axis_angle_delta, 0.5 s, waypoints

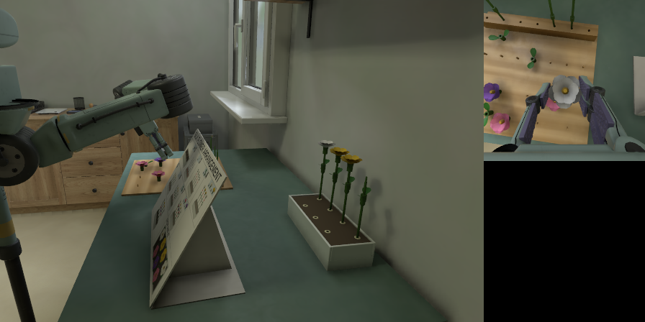R 521 449 134, 46 6 -88, 13 -99 0, 48. Base. Camera 565 -708 465, 20 93 -31, 98 -21 2

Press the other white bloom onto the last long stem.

position: 15.2 -9.7 8.5; rotation: -0.12 -0.08 0.99 5.2; gripper: 3.9
base: 0.0 0.0 0.0
